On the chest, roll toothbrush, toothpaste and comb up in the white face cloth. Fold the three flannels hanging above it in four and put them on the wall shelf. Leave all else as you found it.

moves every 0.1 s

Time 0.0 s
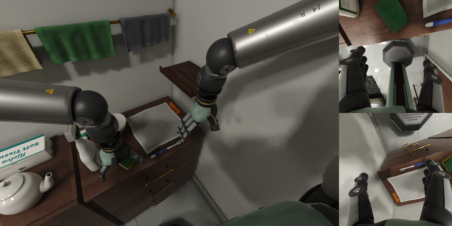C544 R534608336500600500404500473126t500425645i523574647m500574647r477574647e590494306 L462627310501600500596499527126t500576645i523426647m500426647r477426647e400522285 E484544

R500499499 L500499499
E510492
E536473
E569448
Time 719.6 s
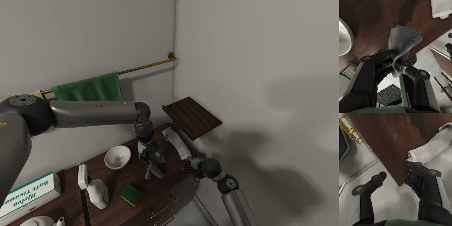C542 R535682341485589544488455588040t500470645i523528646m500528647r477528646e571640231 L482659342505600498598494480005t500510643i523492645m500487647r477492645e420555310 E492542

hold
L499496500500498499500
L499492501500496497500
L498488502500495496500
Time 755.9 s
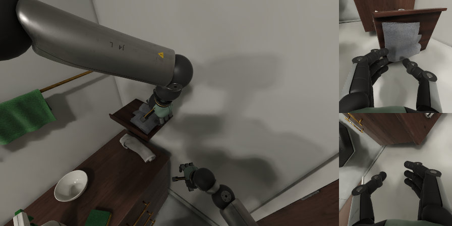C542 R525680329483589543485455588040t500470645i523528646m500528647r477528646e584637229 L491599361480586547434453558031t500525645i523476647m500476646r477476647e448505298 E492542

L498490496500503498500
L498493497500502499500
hold
hold
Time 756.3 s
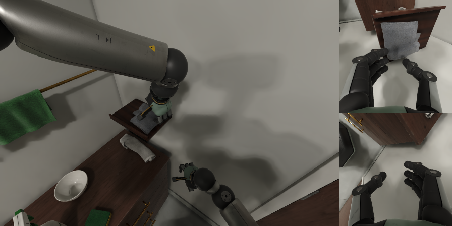C542 R525680329483589543485455588040t500470645i523528646m500528647r477528646e583637229 L491597361482586547435454560031t500525645i523476647m500476646r477476647e444503297 E492542

hold
hold
L496498502500499499500t500502500i500499500m500498500r500498500
L493497506t500505500i500495500m500495500r500495500
L490496510500498498500t500508500i500492500m500492500r500492500
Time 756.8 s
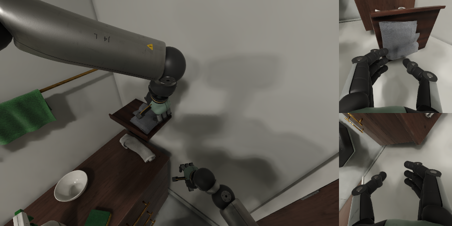C542 R525680329483589543485455588040t500470645i523528646m500528647r477528646e583637229 L490597363482587547434454559035t500527645i523475647m500474647r477474647e443503297 E492542

L488496512499497496500t500511500i500489500m500490500r500490500
L487496514500497496500t500512500i500489500m500489500r500489500
L486496515500497496500t500512500i500488500m500488500r500488500
L486495514500497495500t500512500i500489500m500489500r500489500
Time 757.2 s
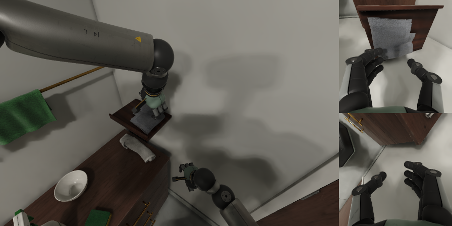C542 R525680329483589543485455588040t500470645i523528646m500528647r477528646e584637228 L485596368485588546429458557055t500537645i523464647m500464647r477464647e438505298 E492542

L485496514500497495500e488502500
L485497513501496495500
L485498513501496495500
L485498513501497495500
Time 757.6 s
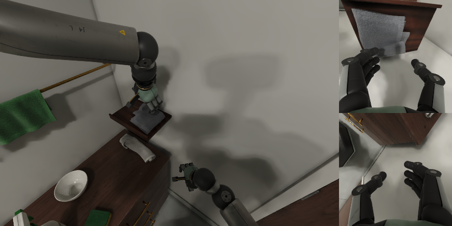C542 R525680328483589543485455588040t500470645i523528646m500528647r477528646e584637228 L479594375489589545423463553073t500547645i523455647m500455647r477455647e432506298 E492542

L484498513500497495500
L483498512501496495500
L483499512501495494500
L483499511501496494500
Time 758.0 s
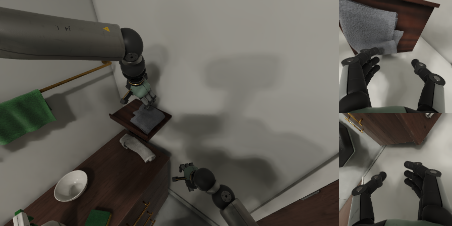C542 R525680328483589543485455588040t500470645i523528646m500528647r477528646e584637228 L471594382494589545417470547074t500547645i523455647m500455647r477455647e426509298 E492542

L483499511501496494500
L483501510501495493500
L482503509502494493500
L483506508502495493500
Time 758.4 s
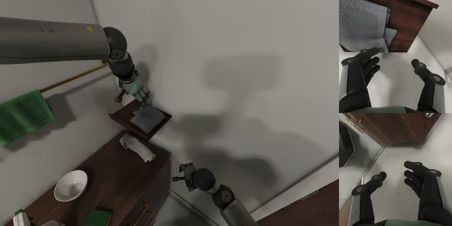C542 R525680328483589543485455588040t500470645i523528646m500528647r477528646e584637228 L464595387499589546411478540074t500547645i523455647m500455647r477455647e418512298 E492542

L483508507502495492500
L484509507502495492500
L485511507502495493500
L486513506502496494500
